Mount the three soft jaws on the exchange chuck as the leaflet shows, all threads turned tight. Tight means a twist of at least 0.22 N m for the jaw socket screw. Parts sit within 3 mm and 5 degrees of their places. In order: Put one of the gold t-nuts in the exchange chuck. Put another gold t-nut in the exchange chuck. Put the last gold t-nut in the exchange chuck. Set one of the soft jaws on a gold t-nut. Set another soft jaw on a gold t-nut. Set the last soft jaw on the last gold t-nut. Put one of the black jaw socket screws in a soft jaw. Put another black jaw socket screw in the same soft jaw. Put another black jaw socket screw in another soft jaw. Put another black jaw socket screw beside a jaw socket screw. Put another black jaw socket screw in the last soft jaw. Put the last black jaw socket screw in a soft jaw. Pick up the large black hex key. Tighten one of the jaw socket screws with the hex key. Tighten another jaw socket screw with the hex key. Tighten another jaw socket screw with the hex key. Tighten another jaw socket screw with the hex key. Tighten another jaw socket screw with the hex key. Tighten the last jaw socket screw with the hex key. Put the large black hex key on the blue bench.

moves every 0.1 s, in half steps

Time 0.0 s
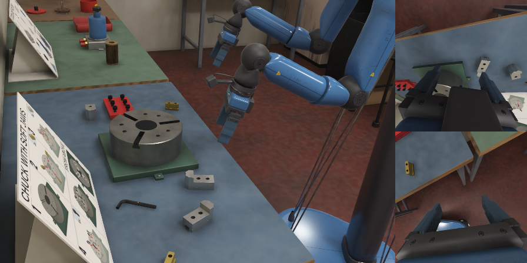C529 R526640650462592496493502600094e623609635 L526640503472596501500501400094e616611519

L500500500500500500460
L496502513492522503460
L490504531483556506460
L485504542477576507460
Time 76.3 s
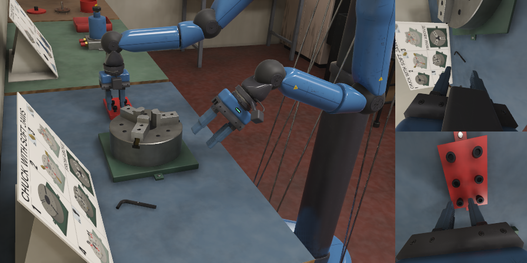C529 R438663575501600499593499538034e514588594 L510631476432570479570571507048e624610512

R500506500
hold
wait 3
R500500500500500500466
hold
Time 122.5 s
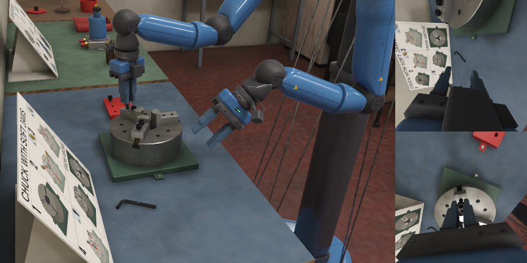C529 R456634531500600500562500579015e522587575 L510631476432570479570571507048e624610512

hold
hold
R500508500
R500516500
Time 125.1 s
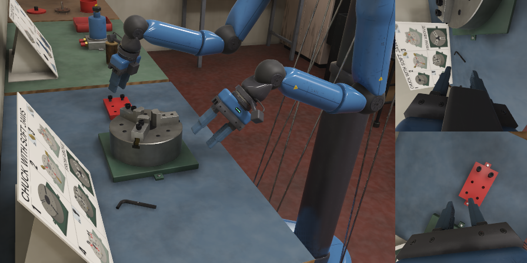C529 R440642572467593517552503586034e532600592 L510631476432570479570571507048e624610512

R460538604517492524500
R463536595515492522500
R468530581515494520500
R479520555510496515500
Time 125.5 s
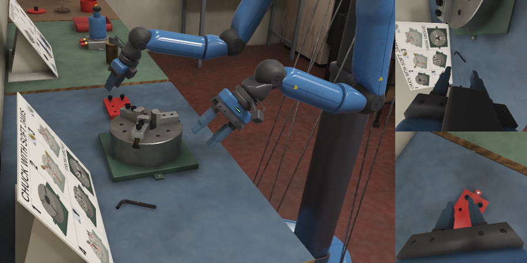C529 R431649593452584525547500588034e537604599 L510631477432570479570571507048e624610512

R491510525
hold
hold
hold
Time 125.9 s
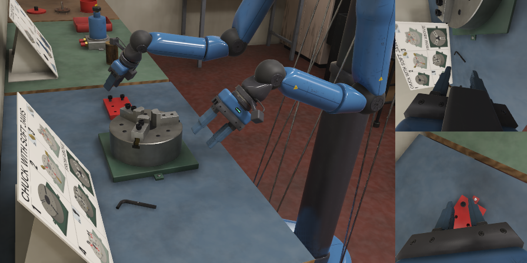C529 R430651596449582526546500589034e538604600 L510631476432570479570571507048e624610512

hold
hold
hold
R493524505
R487546510502500500500
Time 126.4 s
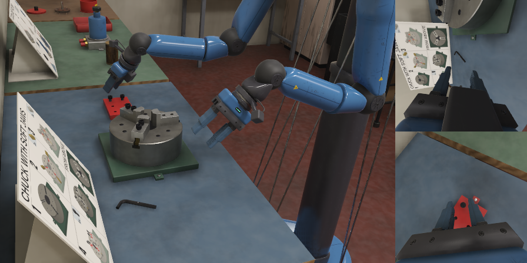C529 R429655597449582526546500589034e537604600 L510631476432570479570571507048e624610512

R487548512
R491538507
R494522503
hold
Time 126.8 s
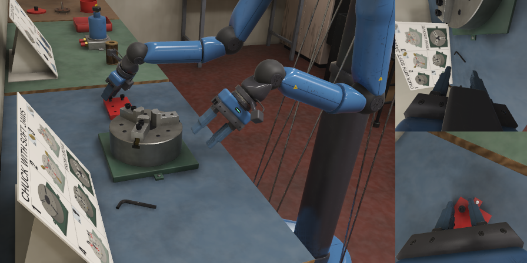C529 R427662598449582527546499589034e534602600 L510631477432570479570571507048e624610512

hold
hold
R502500500500500500466
hold
hold
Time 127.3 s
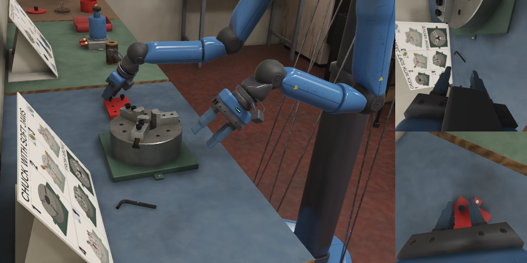C529 R428661598449582527546500589034e535603600 L510631476432570479570571507048e624610512

hold
R500498500
hold
R500494500
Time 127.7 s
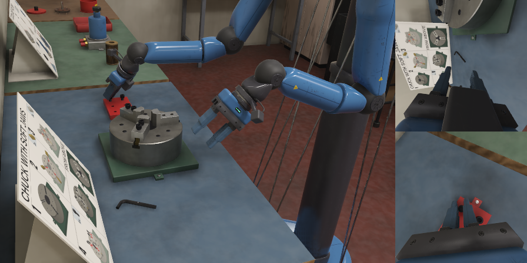C529 R428661598449582527546500589015e535603600 L510631476432570479570571507048e624610512

R500472500
R505450495500498500500
R527442473500490498500
R552444447500480496500
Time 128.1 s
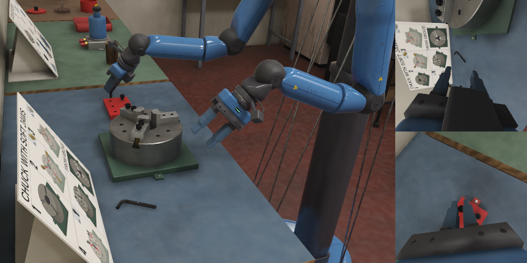C529 R429654597449582526544500590015e538604600 L510631477432570479570571507048e624610512

R570454427499474494500
R580462416497470494500
R584464411497468494500
R584466411500468496500
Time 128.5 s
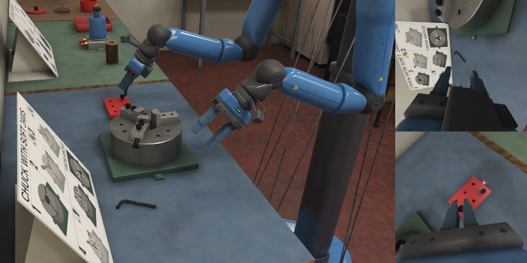C529 R444644581447584514525500597015e550609600 L510631476432570479570571507048e624610512

R584466411500468498500
R584466411498468498500
R584464411498468498500
R586464411498466500500
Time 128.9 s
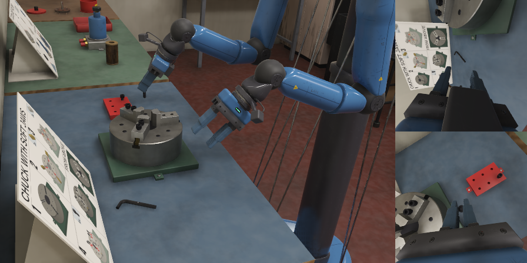C529 R465635559447585499498500600015e560611600 L510631476432570479570571507048e624610512

R584466409498466502500
R577468406498468502500
R560478396500470504500
R539488392499472504500
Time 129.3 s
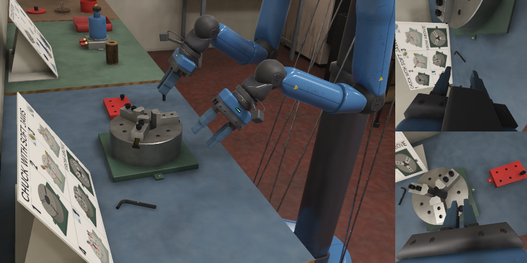C529 R481628538446583486474500597015e564611599 L510631477432570479570571507048e624610512

R513500412498480502500
R493508440498488502500
R489510463
R492504481500496500500
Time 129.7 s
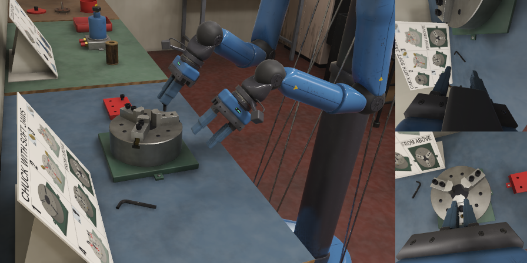C529 R482629524446582480465500594015e561610593 L510631476432570479570571507048e624610512

R497502492
R500500496
hold
hold
